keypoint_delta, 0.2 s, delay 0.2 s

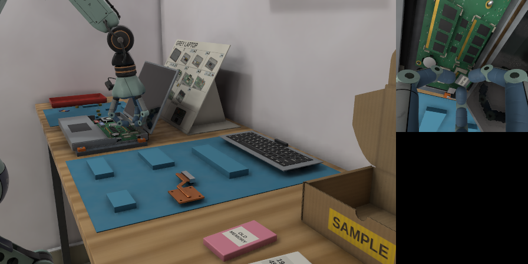R -196 304 1117, 7 100 3, 94 -8 33, 23, tips 0 -20 132, 18 9 133, -17 9 132. Base. Camera 345, 0 28 96, 100 2 0

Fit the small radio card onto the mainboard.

R499505499517499504486501497t500500500i496499498m503500498 B500500500
